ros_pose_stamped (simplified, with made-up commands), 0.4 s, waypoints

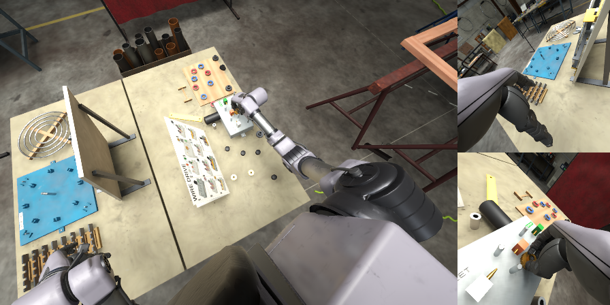R 556 -412 77, 1 0 -100, 100 -1 1, 11, tips 15 32 124, 21 58 125, 5 58 124, -12 43 56, -28 40 51. L 380 393 287, 0 0 -100, -78 -63 0, 96, tips 15 12 123, 26 -105 124, 5 -106 125, -16 -106 122, -40 -102 103. Base. Camera 199 -35 842, 24 -21 -95, -66 -75 0
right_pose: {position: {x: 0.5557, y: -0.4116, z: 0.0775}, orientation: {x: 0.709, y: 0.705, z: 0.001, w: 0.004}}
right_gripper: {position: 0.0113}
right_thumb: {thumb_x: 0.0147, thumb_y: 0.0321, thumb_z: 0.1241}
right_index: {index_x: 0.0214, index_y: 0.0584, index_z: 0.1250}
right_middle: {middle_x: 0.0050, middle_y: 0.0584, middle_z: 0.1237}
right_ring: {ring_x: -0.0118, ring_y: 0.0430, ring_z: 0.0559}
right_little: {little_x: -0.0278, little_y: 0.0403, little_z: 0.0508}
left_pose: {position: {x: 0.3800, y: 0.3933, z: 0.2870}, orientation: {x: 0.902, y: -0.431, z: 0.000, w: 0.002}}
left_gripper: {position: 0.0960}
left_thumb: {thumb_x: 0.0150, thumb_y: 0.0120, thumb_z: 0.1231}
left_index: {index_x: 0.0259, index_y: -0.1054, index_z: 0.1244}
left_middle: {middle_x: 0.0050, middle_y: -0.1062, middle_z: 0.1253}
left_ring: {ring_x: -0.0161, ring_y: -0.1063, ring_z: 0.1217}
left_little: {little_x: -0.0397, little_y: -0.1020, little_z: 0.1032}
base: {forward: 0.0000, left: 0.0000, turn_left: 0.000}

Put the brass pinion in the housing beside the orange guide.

right_pose: {position: {x: 0.5546, y: -0.4118, z: 0.0772}, orientation: {x: 0.709, y: 0.705, z: 0.000, w: -0.001}}
right_gripper: {position: 0.0189}
right_thumb: {thumb_x: 0.0147, thumb_y: 0.0276, thumb_z: 0.1242}
right_index: {index_x: 0.0216, index_y: 0.0631, index_z: 0.1251}
right_middle: {middle_x: 0.0050, middle_y: 0.0628, middle_z: 0.1239}
right_ring: {ring_x: -0.0117, ring_y: 0.0431, ring_z: 0.0559}
right_little: {little_x: -0.0273, little_y: 0.0395, little_z: 0.0507}
left_pose: {position: {x: 0.3798, y: 0.3935, z: 0.2873}, orientation: {x: 0.902, y: -0.432, z: -0.001, w: 0.002}}
base: {forward: -0.0001, left: 0.0001, turn_left: 0.000}
